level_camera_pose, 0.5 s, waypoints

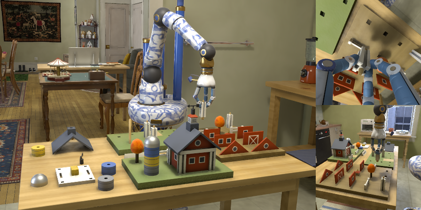R 235 342 1641, 1 100 0, 93 -1 37, 10, tips 0 -27 146, 4 4 146, -5 3 145. Base. Camera 488, 0 21 98, 100 -2 0
R559586660501600500593499537010t500500500i500500500m500500500 B500500500

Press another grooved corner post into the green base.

R533596633501600499591499542034t500533481i466479462m535480463
